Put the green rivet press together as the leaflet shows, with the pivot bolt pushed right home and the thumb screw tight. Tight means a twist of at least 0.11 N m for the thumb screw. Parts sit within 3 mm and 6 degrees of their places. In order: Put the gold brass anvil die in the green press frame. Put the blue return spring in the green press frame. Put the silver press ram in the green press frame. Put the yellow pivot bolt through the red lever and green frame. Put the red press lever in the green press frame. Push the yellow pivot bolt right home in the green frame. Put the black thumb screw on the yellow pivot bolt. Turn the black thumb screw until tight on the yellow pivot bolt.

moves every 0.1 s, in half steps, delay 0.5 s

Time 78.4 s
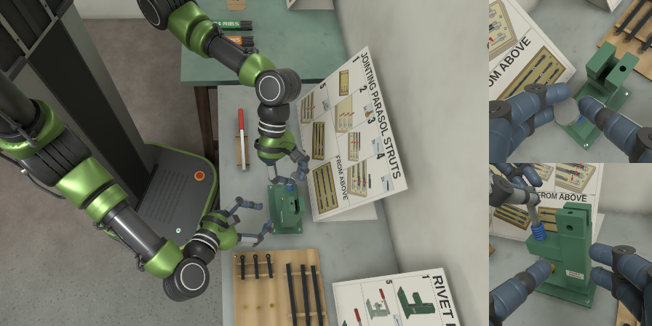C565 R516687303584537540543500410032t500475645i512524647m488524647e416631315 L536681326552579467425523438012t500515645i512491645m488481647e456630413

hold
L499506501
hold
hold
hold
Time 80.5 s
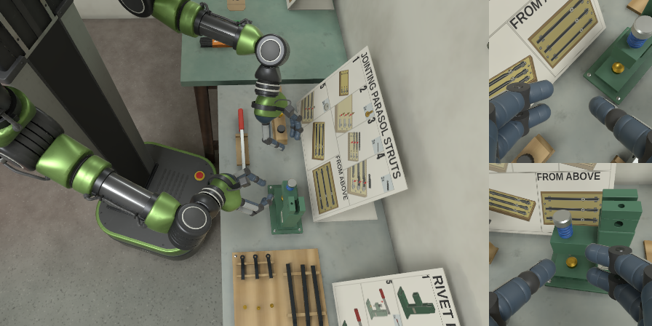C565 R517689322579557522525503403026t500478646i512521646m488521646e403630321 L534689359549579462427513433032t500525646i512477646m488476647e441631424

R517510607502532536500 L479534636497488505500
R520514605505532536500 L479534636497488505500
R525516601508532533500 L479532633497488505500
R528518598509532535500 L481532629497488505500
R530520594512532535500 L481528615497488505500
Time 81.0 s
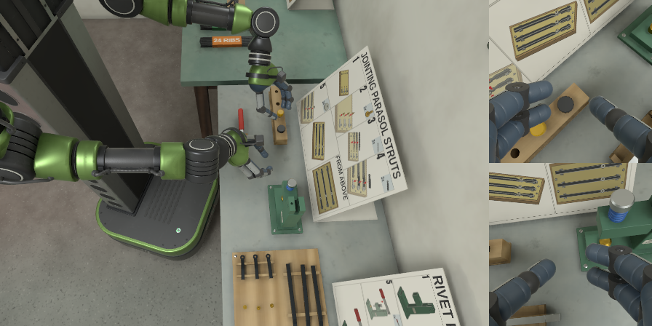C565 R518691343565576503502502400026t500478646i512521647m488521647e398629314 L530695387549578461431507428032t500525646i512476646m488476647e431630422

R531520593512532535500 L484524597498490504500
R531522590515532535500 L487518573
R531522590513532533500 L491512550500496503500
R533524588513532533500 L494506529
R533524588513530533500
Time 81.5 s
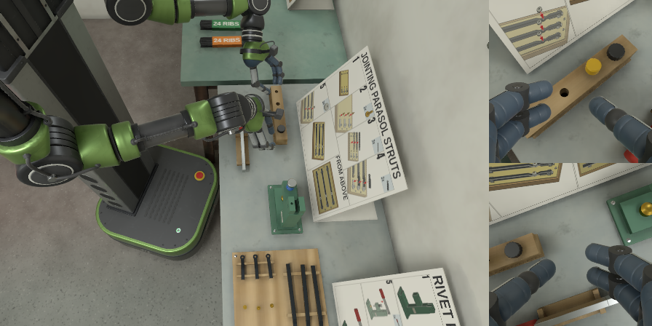C565 R523695363544590493478503402026t500478646i512521647m488521647e415631314 L526701414550578462437502422032t500525646i512476646m488476647e433630416

R530522583514530531500 L498500504
R526518575512526529500
R520514559510522523500
R516510542507516517500
R507506523
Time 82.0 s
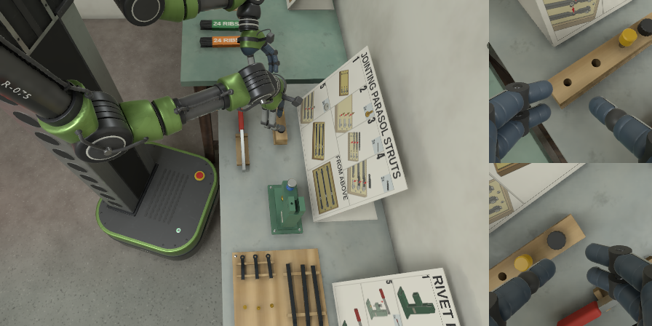C565 R529700382519598494456503410026t500478646i512521647m488521647e435628326 L524705426550578463440500420032t500525646i512476646m488476647e439630416

hold
hold
hold
hold
hold
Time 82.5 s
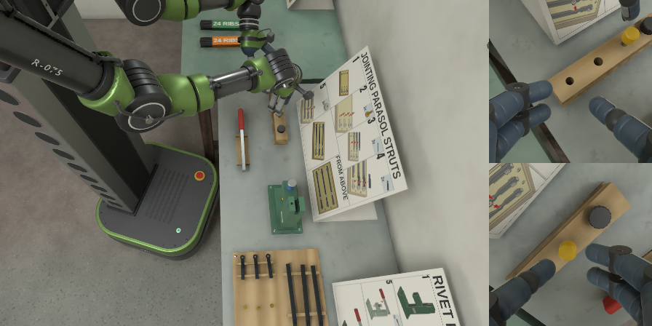C565 R534704395501600499441500419026t500478646i512521647m488521647e453621338 L524705427550579463440500420032t500525646i512476646m488476647e439631416

R499498499
hold
R497496497
R497498497
R497498497
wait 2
R499512499
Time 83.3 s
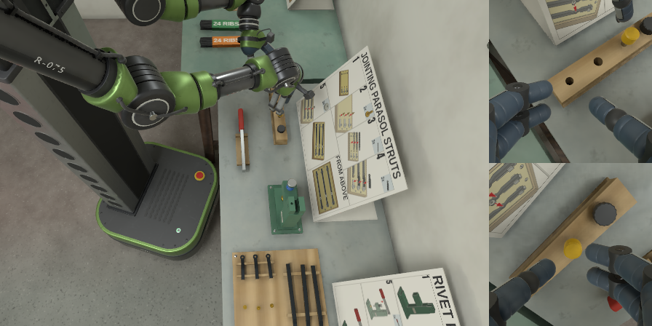C565 R534705396500600500441500419026t500478646i512521647m488521647e455620339 L524705427550579463441500420032t500525646i512476646m488476647e439631416

R499524499
R497536497
R497540497
R497538497
R499528499
R499516499
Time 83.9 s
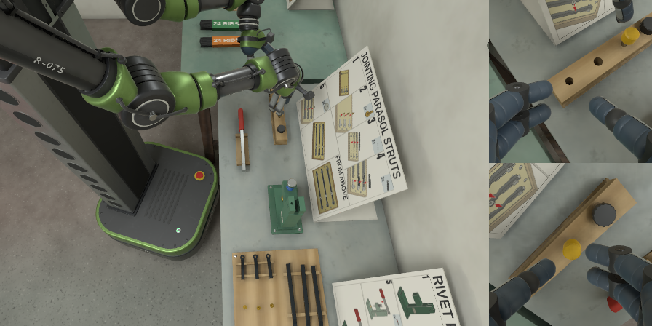C565 R534705396500600500441500419026t500478646i512521647m488521647e455620339 L524705427550579463441500420032t500525646i512476646m488476647e439631416

hold
hold
hold
R497498500t500504500i500496500m500496500
Rt500505500i500495500m500495500
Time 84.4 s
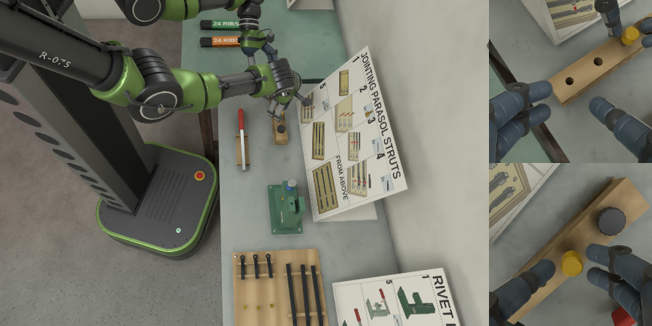C565 R534713396500600500441500419026t500478646i512521647m488521647e459617341 L524705427550579463441500420032t500525646i512476646m488476647e439631416

Rt500505500i500495500m500495500
Rt500505500i500495500m500495500
Rt500505500i500495500m500495500
Rt500505500i500495500m500495500
Rt500501500i500499500m500499500
Rt500509496i500493497m500493497
Rt500518491i500487494m500486494
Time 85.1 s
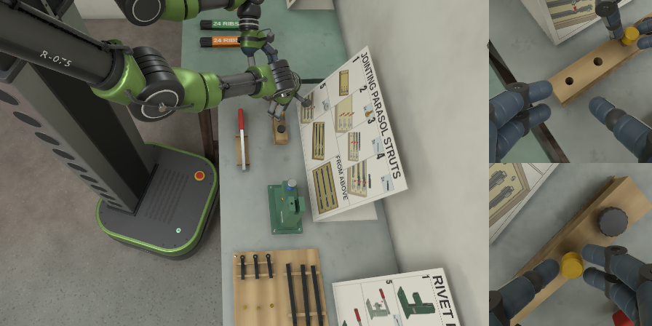C565 R534713396500600500441500419018t500482646i512517647m488517647e459617342 L524705427550579463441500420032t500525646i512476646m488476647e439631416

Rt500524486i500482491m500481491
Rt500523488
Ri500482492m500481491
Rt500521489
hold
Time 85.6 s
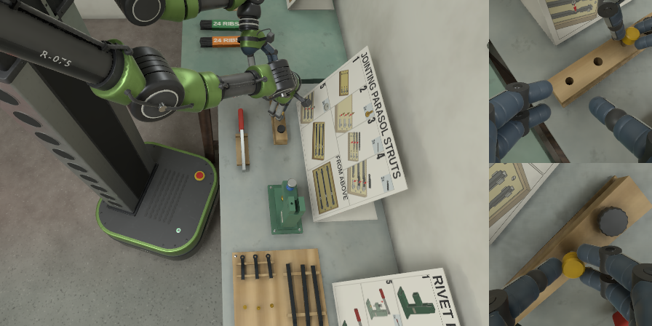C565 R534713396500600500441500419012t500485646i512514647m488514647e459617342 L524705427550579463441500420032t500525646i512476646m488476647e439631416

hold
R499482499 Lt500499500m500501500
R499466499 Lt500495499i500503499m500503499
R499448499 Lt500497500i500503500m500503500
R497436497 Li500501500m500502500
R496426496500500497500 Lt500496499i500503500m500504500
R492424488499496496500 Lt500499500i500500501m500501500
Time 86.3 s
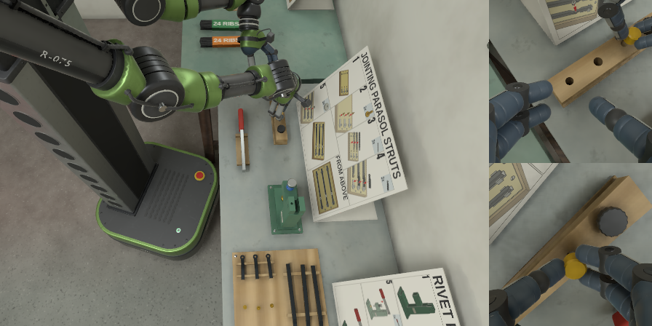C565 R534713396500600500441500419008t500488644i512513646m488514646e459617342 L524705427550579463441500420032t500525646i512476646m488476647e439631416

R481434469495490486500 Lt500496499i500503500m500502500
R471450449490482477500 Lt500500501i500502500
R462466432487476467500 Lt500498500m500502500
R459476427485474462500 L496498496t500501501m500501500
R458484425484472461500 L494498484500506500500
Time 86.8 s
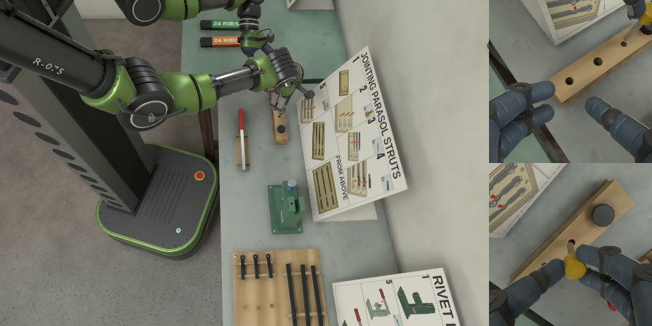C565 R534702396501600500441500419008t500488644i512513646m488514646e454620338 L524705427550579463440500420024t500520645i512479646m488480646e439631416

R458486425484472461500 L491500465501512501500
R459488424484472461500 L484504437500524503500t500501500
R459488424485472462500 L479506409501532504500
R461488422485474462500 L471508392501540504500
R461488422484474461500 L467510387503544503500
